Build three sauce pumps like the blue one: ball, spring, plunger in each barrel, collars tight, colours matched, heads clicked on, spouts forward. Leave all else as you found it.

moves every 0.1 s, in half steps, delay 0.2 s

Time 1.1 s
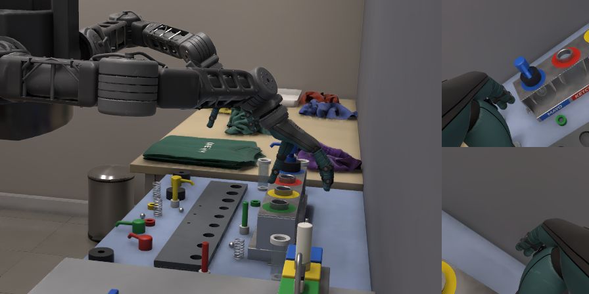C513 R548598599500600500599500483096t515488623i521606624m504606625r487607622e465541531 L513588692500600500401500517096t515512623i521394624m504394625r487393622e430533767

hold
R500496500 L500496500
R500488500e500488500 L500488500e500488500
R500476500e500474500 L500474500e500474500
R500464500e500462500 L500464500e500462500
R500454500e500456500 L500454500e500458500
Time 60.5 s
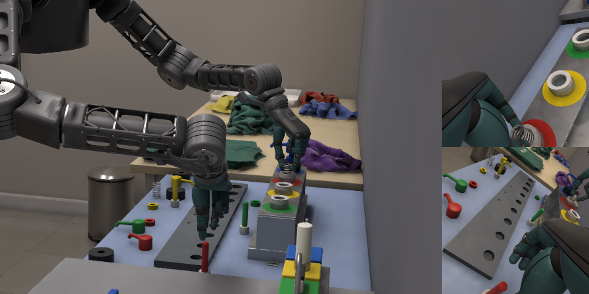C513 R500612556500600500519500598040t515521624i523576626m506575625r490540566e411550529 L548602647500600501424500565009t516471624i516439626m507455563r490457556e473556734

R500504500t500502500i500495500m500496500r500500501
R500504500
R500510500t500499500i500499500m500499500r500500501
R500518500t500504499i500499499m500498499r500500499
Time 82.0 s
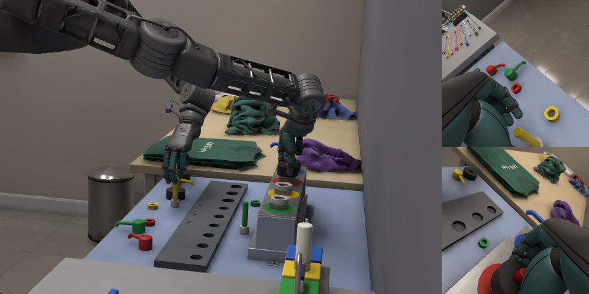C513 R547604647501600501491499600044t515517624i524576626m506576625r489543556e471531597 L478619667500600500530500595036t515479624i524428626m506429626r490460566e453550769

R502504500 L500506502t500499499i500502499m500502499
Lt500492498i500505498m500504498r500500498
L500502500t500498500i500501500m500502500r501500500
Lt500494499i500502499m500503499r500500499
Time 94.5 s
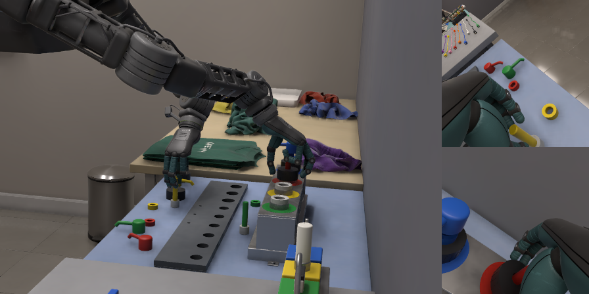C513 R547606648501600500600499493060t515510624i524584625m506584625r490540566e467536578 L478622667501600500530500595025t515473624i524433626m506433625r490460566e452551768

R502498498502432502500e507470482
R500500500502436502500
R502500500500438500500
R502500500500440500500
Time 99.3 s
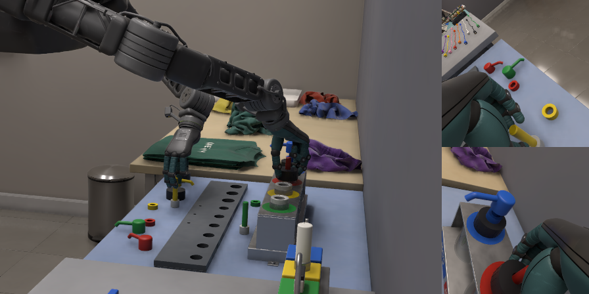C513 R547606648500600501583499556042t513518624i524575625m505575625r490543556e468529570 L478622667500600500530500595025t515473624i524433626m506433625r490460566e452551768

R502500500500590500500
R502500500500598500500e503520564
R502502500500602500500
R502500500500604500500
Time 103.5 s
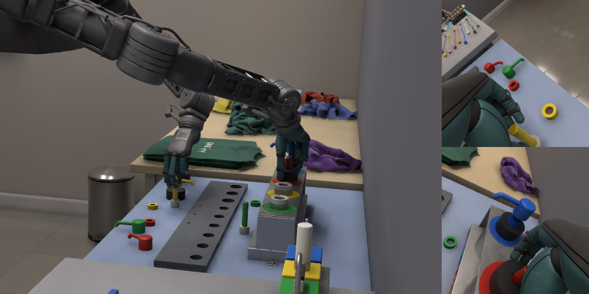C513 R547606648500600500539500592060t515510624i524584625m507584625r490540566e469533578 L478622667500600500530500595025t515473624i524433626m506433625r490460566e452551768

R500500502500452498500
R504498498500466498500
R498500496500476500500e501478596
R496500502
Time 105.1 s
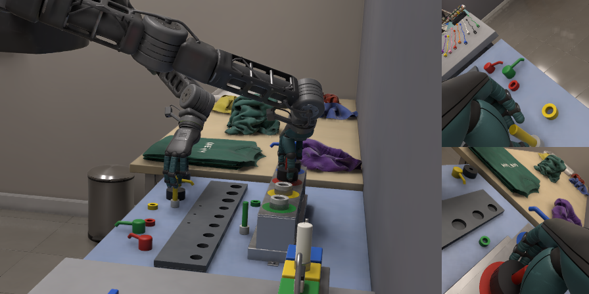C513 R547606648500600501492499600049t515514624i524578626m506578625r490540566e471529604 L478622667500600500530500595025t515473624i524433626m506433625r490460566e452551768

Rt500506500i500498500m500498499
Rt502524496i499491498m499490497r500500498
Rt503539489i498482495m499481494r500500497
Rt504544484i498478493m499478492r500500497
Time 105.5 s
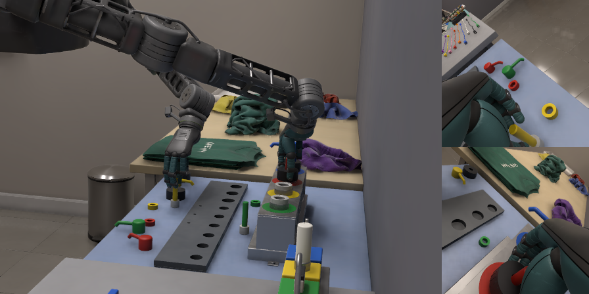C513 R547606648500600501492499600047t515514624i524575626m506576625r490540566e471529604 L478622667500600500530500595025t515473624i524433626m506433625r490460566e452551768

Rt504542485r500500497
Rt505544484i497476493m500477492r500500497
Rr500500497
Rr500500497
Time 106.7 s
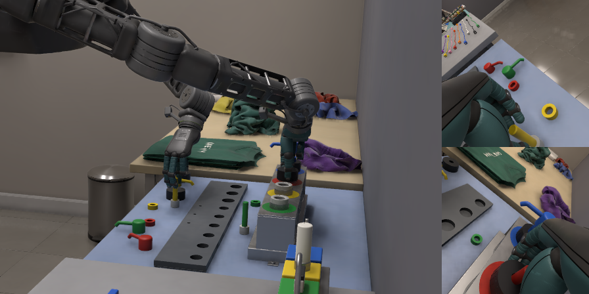C513 R547606648500600500513500599042t515517624i524573625m506574625r490542556e471532586 L478622667500600500530500595025t515473624i524433626m506433625r490460566e452551768

R500504498502558500500
R498504498500556500500e502478474
R498504498500556500500e495500482
R498506500500558500500e489522489
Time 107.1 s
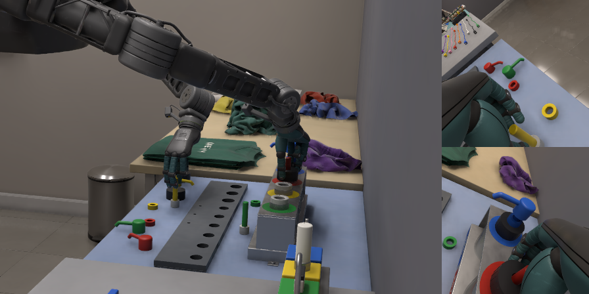C513 R547606648500600500555500584042t514517624i524573625m506574625r490542556e470528573 L478622667500600500530500595025t515473624i524433626m506433625r490460566e452551768

R498506498500558502500
R498506498498566502500
R500504498498576500500
R500504498498586500500
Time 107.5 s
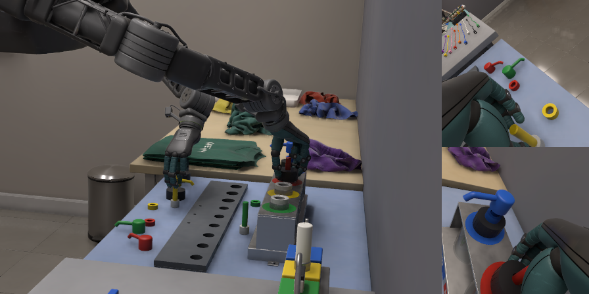C513 R547606648500600501584499555042t513517624i524573625m506574625r490542556e468530570 L478622667500600500530500595025t515473624i524433626m506433625r490460566e452551768

R500504500500594500500
R500504500500602500500
R498502500498604500500t507545483r500501500e503516596
R498502500498596500500
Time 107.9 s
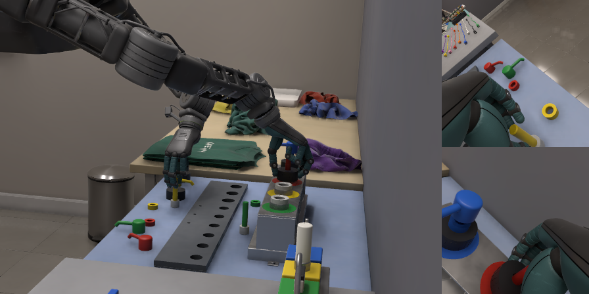C513 R547606648500600501600500497042t513517624i524573625m506574625r490542556e468535577 L478622667500600500530500595025t515473624i524433626m506433625r490460566e452551768

R498502502498572500500
R498502502500546502500
R498502502500522502500
hold
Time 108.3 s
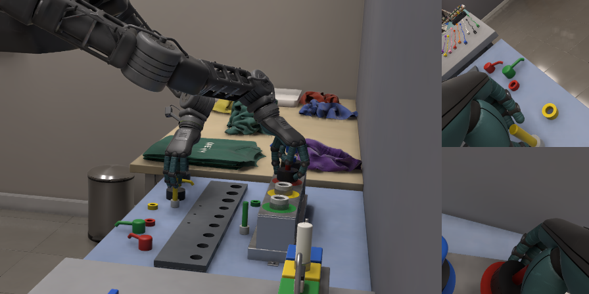C513 R547606648501600501575500434042t513517624i524573625m506574625r490543556e468537598 L478622667500600500530500595025t515473624i524433626m506433625r490460566e452551768

hold
Rt505531492i498484496m500485495
R498500502t501507499i499496499m500496499
Rt500499500i500501500m500501500
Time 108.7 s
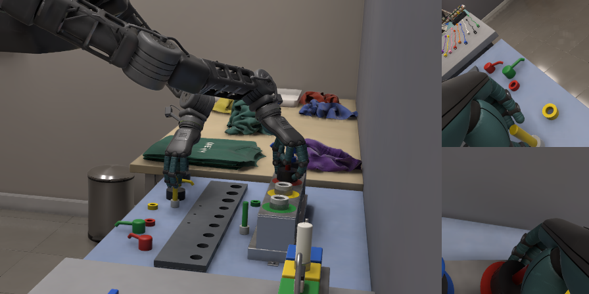C513 R547607647501600501571500430042t513517624i524573625m506574625r490543556e468537599 L478622667501600500530500595025t515473624i524433626m506433625r490460566e452551768

Rt500496500i500503500m500503500
Rt500493500i500506500m500506500r500499501
R500500500500496500500t501491500i499511500m500510500r500498505
R500500498500488500500t501495500i499508500m500509500r500499505
R500500496500478500500t501500500i500502500m500502500r500499505
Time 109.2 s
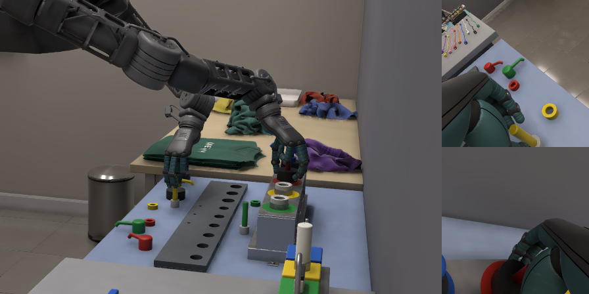C513 R547606648500600501571500430051t513512624i524578625m506579625r490543556e468537599 L478622667500600500530500595025t515473624i524433626m506433625r490460566e452551768

R500500498500460500500t501502500r500499505e504496448
R500500500500440500500r500499504
R500500498500418500500m500499500r500499503
R500500500500404500500t500501500e496486412
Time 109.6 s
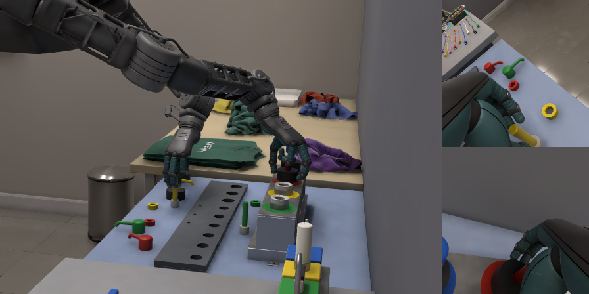C513 R547606648500600501582500443061t514509624i524584625m506585625r490541563e468537593 L478622667500600500530500595025t515473624i524433626m506433625r490460566e452551768

R500500500500398500500
R500498500502400500500e498474438
R500500500502414500500e505464460
R502498500502430500500
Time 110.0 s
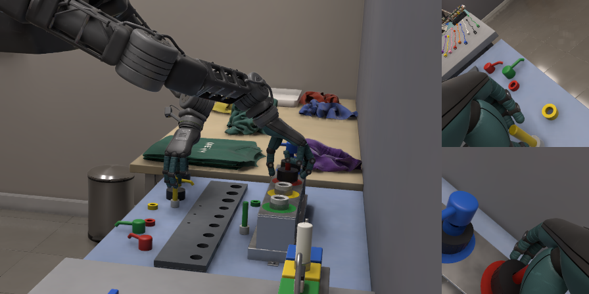C513 R547606648500600500600500506060t515510624i524584625m506584625r490540566e468535576 L478622667500600500530500595025t515473624i524433626m506433625r490460566e452551768

R502498500502438500500
R502500500500440500500
R502500498500442500500
R502500500500442500500
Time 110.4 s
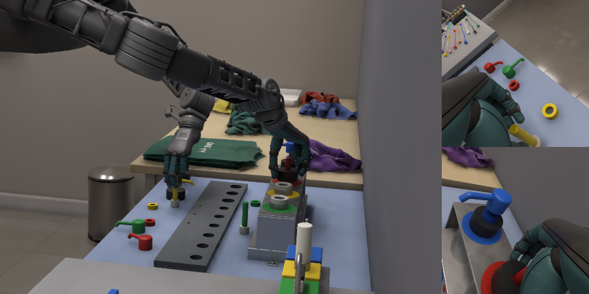C513 R547606648500600501581499558060t515510624i524584625m506584625r490540566e469529570 L478622667501600500530500595025t515473624i524433626m506433625r490460566e452551768

R500500500500442500500
R498500502500438500500
R498500500500434500500
R500502502500432500500
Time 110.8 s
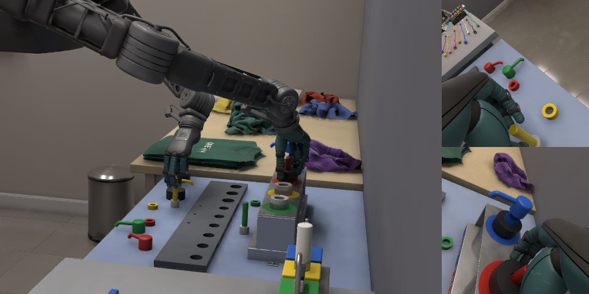C513 R547606648500600500550500586060t515510624i524584625m506584625r490540566e469532574 L478622667500600500530500595025t515473624i524433626m506433625r490460566e452551768

R502500502500440498500
R500500502500454498500
R496500498498470500500
R496500498498484500500
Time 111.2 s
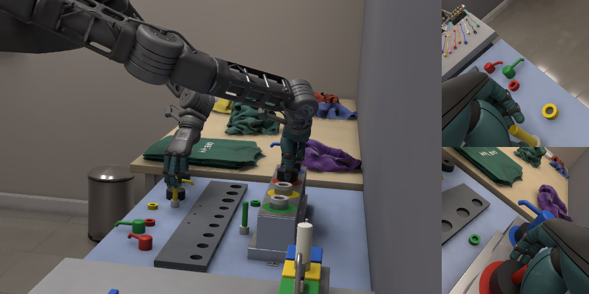C513 R547607648500600501506499600060t515510624i524584625m506584625r490540566e470532591 L478622667501600500530500595025t515473624i524433626m506433625r490460566e452551768

hold
hold
hold
hold
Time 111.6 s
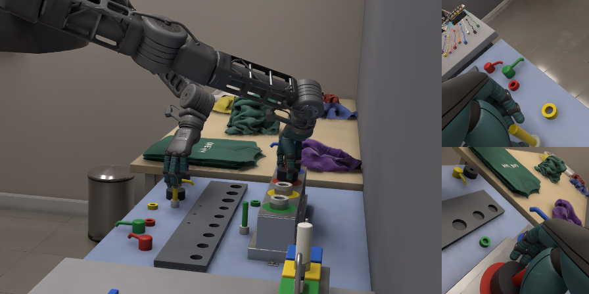C513 R546607648500600501491499600060t515510624i524584625m506584625r490540566e471529604 L478622667500600500530500595025t515473624i524433626m506433625r490460566e452551768

Rt500504500i500496500m500496500
Rt500505500i500495500m500495500
R502500500t500505500i500495500m500495500e499494520
Rt500504500i500495500m500495500e498492524
R500498502t500504500i500495500m500495500
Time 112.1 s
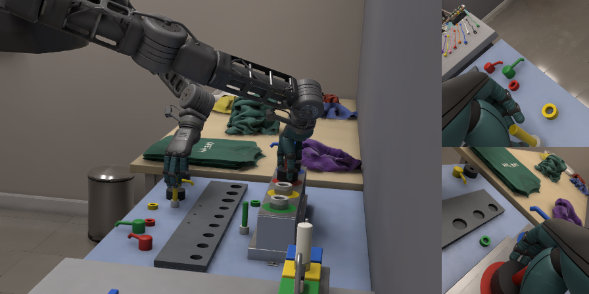C513 R547607648500600500492500600052t515513624i524580625m506580625r490540566e471528605 L478622667500600500530500595025t515473624i524433626m506433625r490460566e452551768

Rt500499500i500495500m500495500
Ri500498500m501500500
R500500500t501514498i499494499m500494498r500500499
Rt503533492i498487497m500486495r500500497
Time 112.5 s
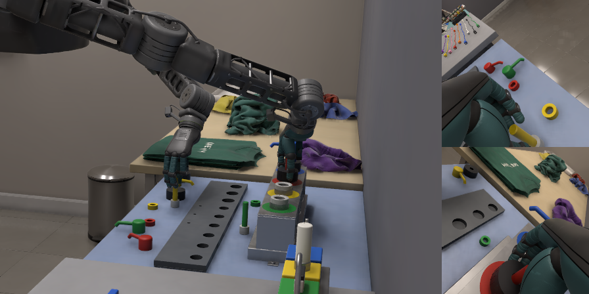C513 R547607648500600501491500600047t515514624i524576626m506576626r490540566e471528607 L478622667500600500530500595025t515473624i524433626m506433625r490460566e452551768

Rt504545484i497479494m499479492
Ri498478494m499479492r500500497
Rt504544484i498476494m500477492r500500497
Rr500500497e501502490
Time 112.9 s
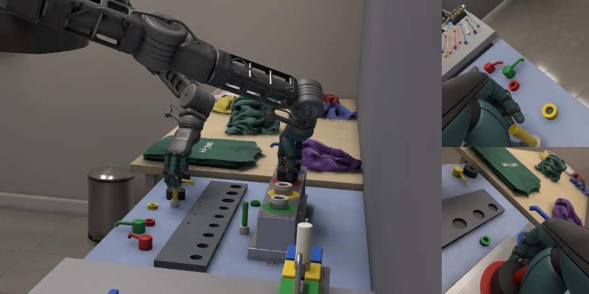C513 R547607647500600500492500600043t515518624i524574625m505575625r490540563e471528607 L478622667500600500530500595025t515473624i524433626m506433625r490460566e452551768

Rm500477492r500500497
Re501506480
R500502500500504500500t505545483i496478493r500501497
R502502500500508500500
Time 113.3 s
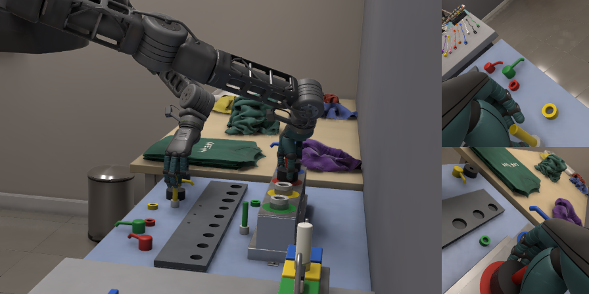C513 R547607648500600500492500600042t514517624i525573625m506575625r490540559e471529604 L478622667501600500530500595025t515473624i524433626m506433625r490460566e452551768

R502502500500516500500
R502502500500528500500t506545483r500501499
R500504498500544500500
R500504498500560500500
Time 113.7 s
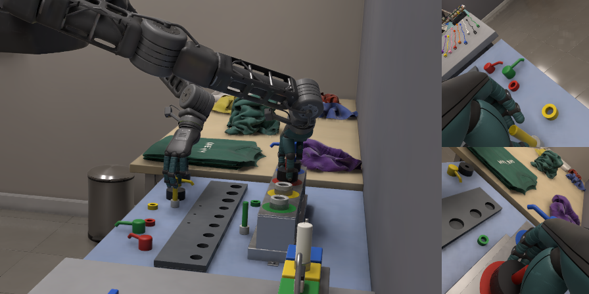C513 R547607648500600500498500600042t515517624i525573625m506574625r490541557e471531596 L478622667500600500530500595025t515473624i524433626m506433625r490460566e452551768

R500504498502566500500r499502499
R500504498502566500500
R500504498500564500500e493490457
R500504500500562500500
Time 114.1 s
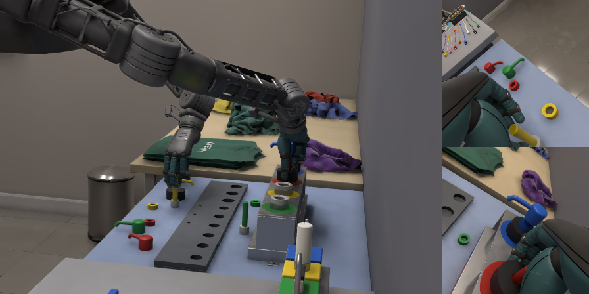C513 R547607648500600500536500593042t515517624i525573625m506574625r490542556e469533577 L478622667501600500530500595025t515473624i524433626m506433625r490460566e452551768

R498504500500560500500e497492482
R498506498500560500500
R498506498500562500500
R498506498498570500500
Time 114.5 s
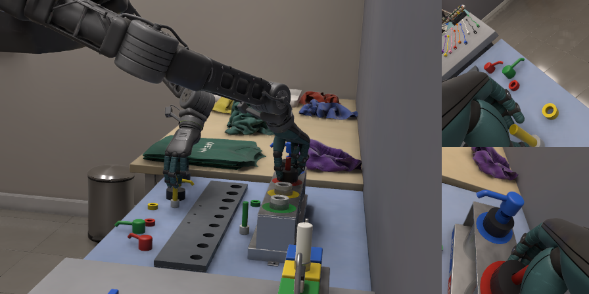C513 R547606648500600500573500568042t514517624i525573625m506575625r489544555e468530571 L478622667501600500530500595025t515473624i524433626m506433625r490460566e452551768

R498504500498580500500
R500504500498590500500
R500504500500598498500e505522567
R500504500498602498500
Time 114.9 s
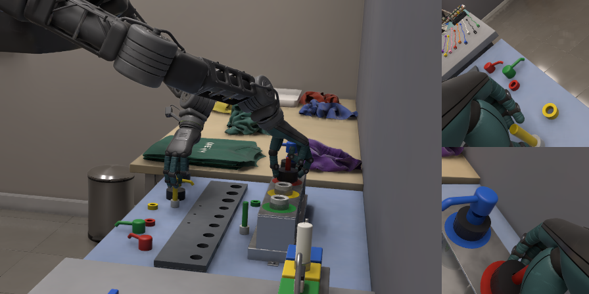C513 R547607648500600501599500516042t514517624i525573625m506575625r489544555e468535575 L478622667501600500530500595025t515473624i524433626m506433625r490460566e452551768

R500502500498604500500
R498502502498588500500
R498502502498562500500
R498502502500536500500
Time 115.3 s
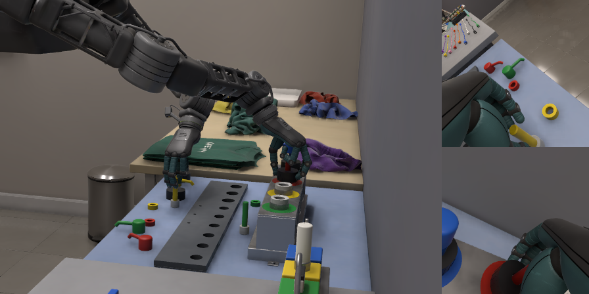C513 R547607648500600501585500447042t514517624i525573625m506575625r489544555e468538594 L478622667500600500530500595025t515473624i524433626m506433625r490460566e452551768

hold
Rt508545483
hold
Rt507543484i497478494m499479492
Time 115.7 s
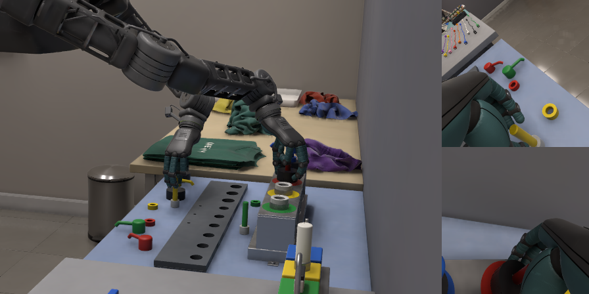C513 R547607648501600501571501429042t514517624i525573625m506575625r489544555e468538599 L478622667501600500530500595025t515473624i524433626m506433625r490460566e452551768

Rt503522495i498489498m500489497
R500500502t499500500i500501500m501500500
R500500500t499498500i500502500m501502500
Rt499496500i500504500m500504500
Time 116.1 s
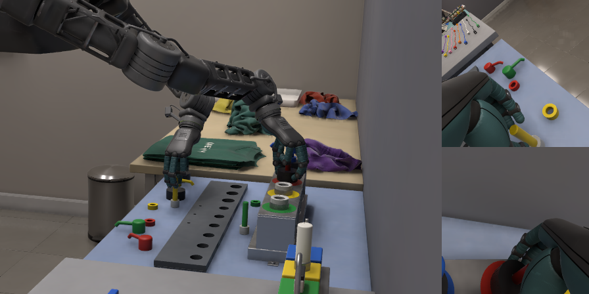C513 R547607647501600501571500429043t515517624i525574625m505575625r489544555e468538599 L478622667501600500530500595025t515473624i524433626m506433625r490460566e452551768

Rt500490500i500510500m500510500r500499503
R500500500500498500500t500492500i499509500m500511500r500499505
R500500500500490500500t501497500i499504500m500503500r500499505e505494486
R500500498500482500500t501501500r500499505
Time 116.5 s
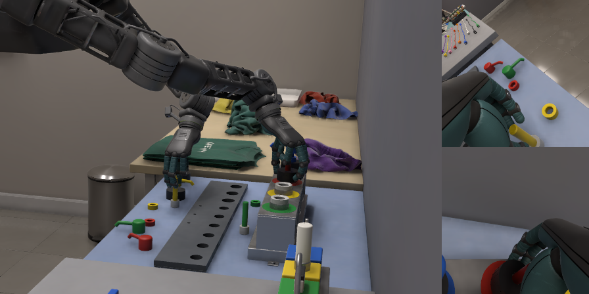C513 R547607648500600501571500430054t514511624i525580626m506581626r489543556e468538599 L478622667500600500530500595025t515473624i524433626m506433625r490460566e452551768

R500500498500468500500t501502500r501499505
R500500500500448500500t500502500i500499500r501499504
R500500500500428500500r500499503
R500500498500408500500e498486412
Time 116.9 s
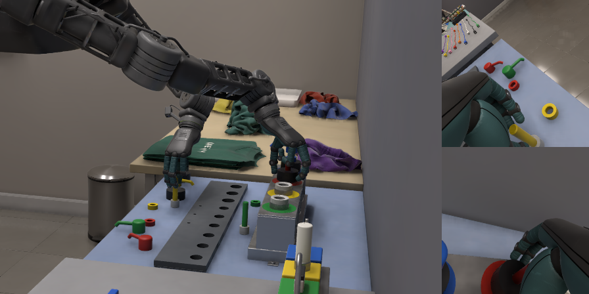C513 R547607648500600501580500440061t515509624i524584626m506584626r490542563e468537594 L478622667501600500530500595025t515473624i524433626m506433625r490460566e452551768

R500500498500398500500
R500498500500398500500
R500500502502408500500e503468452
R500500500502424500500
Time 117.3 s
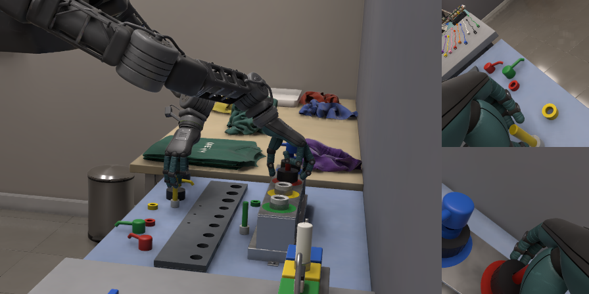C513 R547607648500600500600500508060t515510624i524584626m506584626r490541566e467534574 L478622667501600500530500595025t515473624i524433626m506433625r490460566e452551768

R502498498502436500500
R500500500502440500500
R502500500500442500500
R502498500500442500500
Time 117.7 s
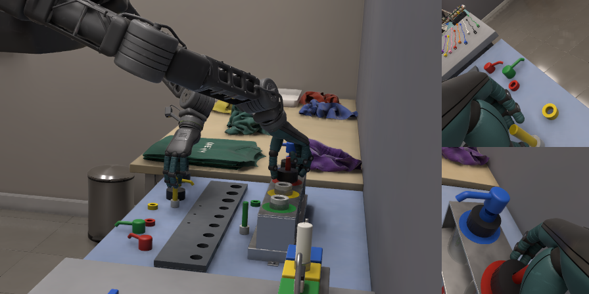C513 R547607648500600500584500555060t515510624i524584626m506584626r490541566e468530570 L478622667501600500530500595025t515473624i524433626m506433625r490460566e452551768

R502498502500442500500
R500500500500440500500
R500502500500438500500
R500502500500434500500
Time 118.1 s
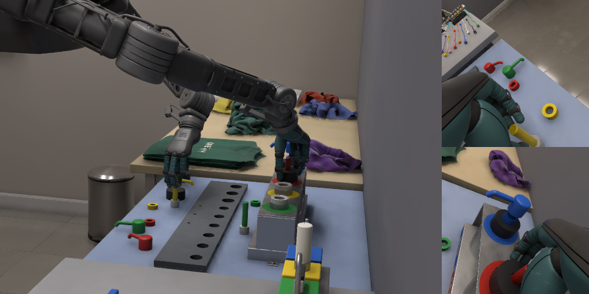C513 R547606648500600500554499584060t515510624i524584626m506584626r490541566e468531573 L478622667501600500530500595025t515473624i524433626m506433625r490460566e452551768

R500500502500436500500e515486593
R498500502500446500500
R496498500498460498500
R494500500500478498500
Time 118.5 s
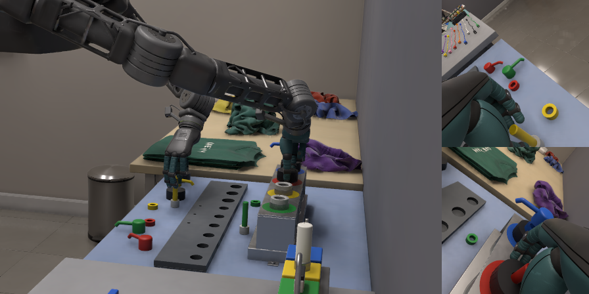C513 R547607648500600501511499599060t515510624i524584626m506584626r490541566e470533588 L478622667501600500530500595025t515473624i524433626m506433625r490460566e452551768

hold
hold
R502500498498500500500
hold
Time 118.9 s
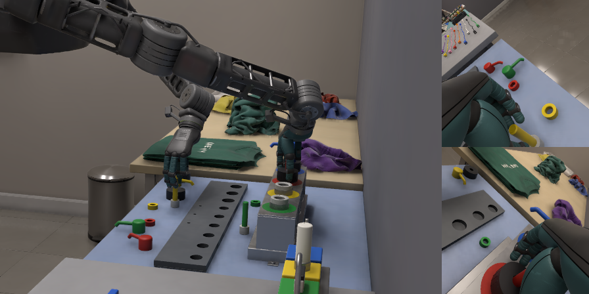C513 R546607648500600501492499600060t515510624i524584626m506584626r490541566e471530600 L478622667500600500530500595025t515473624i524433626m506433625r490460566e452551768

hold
Rt500505500i500495500m500495500
Re501496516
Rt500505500i500495500m500495500
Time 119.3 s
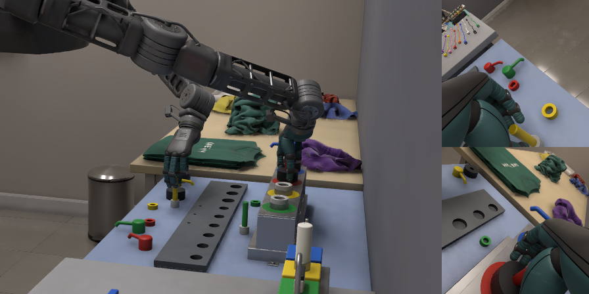C513 R546607648501600501491499600060t515510624i524584626m506584626r490541566e471530601 L478622667500600500530500595025t515473624i524433626m506433625r490460566e452551768

Rt500504500i500495500m500495500
Rt500499500i500495500m500495500
Ri500495500m500495500
Rt500502500i500499500m500499500
